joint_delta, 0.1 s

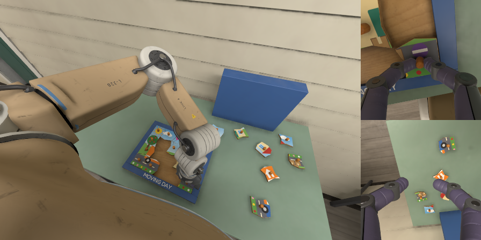R joints 144 40 -124 124 -71 34 77, 320 -291 326, 0 0 -100, 0 100 0, 33, tips 0 -25 146, 0 25 146. L joints 84 0 -120 113 -65 -19 -72, 230 95 36, 0 0 -100, -5 -100 0, 7, tips 0 11 147, 0 -13 147. Torso joints 506. Base. Head 31 52. Camera 85 38 629, 53 33 -78, 52 -85 0

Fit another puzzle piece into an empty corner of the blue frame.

R480497502510513479508501t500500500i500501500 L500501500499501500499493t500497499i500505498 E500500
